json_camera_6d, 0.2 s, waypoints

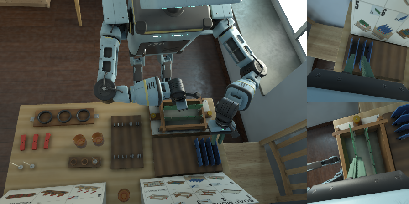R 163 23 1159, 29 40 87, 10 89 -44, 2. L 299 188 1039, -5 79 61, -99 4 -13, 22. Base. Camera 1914, 11 -45 -88
{"right": {"position": [0.163, 0.023, 1.159], "rotation": [0.952, -0.214, -0.218, 0.099, 0.891, -0.443], "gripper": 0.002}, "left": {"position": [0.299, 0.188, 1.039], "rotation": [0.125, 0.613, -0.780, -0.991, 0.037, -0.129], "gripper": 0.022}, "base": [0.000, 0.000, 0.000]}

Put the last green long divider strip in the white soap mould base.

{"right": {"position": [0.161, 0.028, 1.168], "rotation": [0.952, -0.215, -0.218, 0.099, 0.891, -0.444], "gripper": 0.000}, "left": {"position": [0.298, 0.187, 1.039], "rotation": [0.125, 0.613, -0.780, -0.991, 0.037, -0.129], "gripper": 0.022}, "base": [0.000, 0.000, 0.000]}
